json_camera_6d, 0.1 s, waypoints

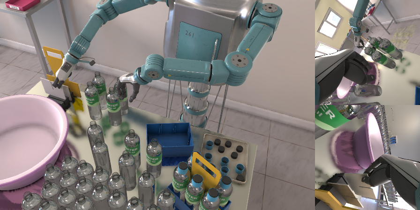R -465 -94 1298, -50 52 70, -32 64 -70, 0, tips 15 40 124, 20 53 125, 5 53 125. L -121 -31 1100, -16 78 61, 83 44 -34, 19, tips 15 -30 125, 21 -64 125, 4 -64 125. Base. Camera 1003, 2 -71 -71
{"right": {"position": [-0.465, -0.094, 1.298], "rotation": [0.807, 0.570, 0.153, -0.318, 0.638, -0.701], "gripper": 0.000, "thumb": [0.015, 0.040, 0.124], "index": [0.020, 0.053, 0.125], "middle": [0.005, 0.053, 0.125]}, "left": {"position": [-0.121, -0.031, 1.100], "rotation": [0.528, -0.452, 0.719, 0.833, 0.440, -0.336], "gripper": 0.019, "thumb": [0.015, -0.030, 0.125], "index": [0.021, -0.064, 0.125], "middle": [0.004, -0.064, 0.125]}, "base": [0.000, 0.000, 0.000]}

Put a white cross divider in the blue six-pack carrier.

{"right": {"position": [-0.457, -0.118, 1.275], "rotation": [0.804, 0.576, 0.146, -0.328, 0.635, -0.700], "gripper": 0.000, "thumb": [0.017, 0.056, 0.118], "index": [0.020, 0.042, 0.121], "middle": [0.005, 0.046, 0.122]}, "left": {"position": [-0.120, -0.031, 1.098], "rotation": [0.528, -0.451, 0.719, 0.833, 0.440, -0.336], "gripper": 0.018, "thumb": [0.015, -0.030, 0.125], "index": [0.021, -0.063, 0.126], "middle": [0.004, -0.063, 0.126]}, "base": [0.000, 0.000, 0.000]}
